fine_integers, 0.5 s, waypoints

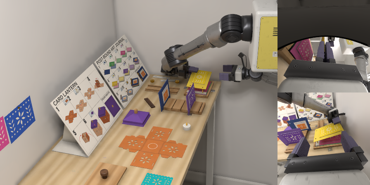R 323 251 950, 21 97 -6, 98 -21 0, 94. L 430 403 905, -20 -98 -4, -21 1 98, 4. Base. Camera -1720 342 1937, 86 16 -47, 15 -99 -6
32341,25058,95040,-14160,-11449,-13338,9400,43048,40314,90517,15726,-3250,77,382,0,0,0

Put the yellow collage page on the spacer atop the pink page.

32341,25059,95043,-14161,-11448,-13338,9400,43112,40258,89647,15724,-3246,72,0,-2,-4,3
